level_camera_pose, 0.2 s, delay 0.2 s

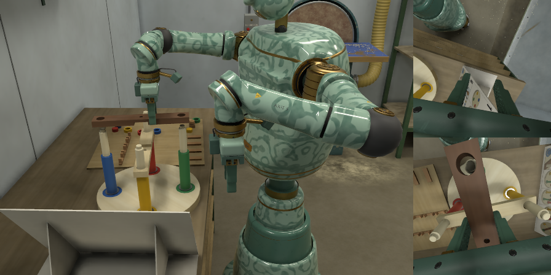R -177 474 1090, 1 100 0, 7 0 -100, 41. L 44 475 727, 1 100 -1, 5 -1 -100, 44. Base. Camera 769, -1 45 89, 100 2 0
R456618522501600500507500400041 L511619432501600499505499400044 B500500500

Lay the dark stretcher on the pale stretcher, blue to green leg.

R456624522500600500506500400031 L511619432501600499505499400045
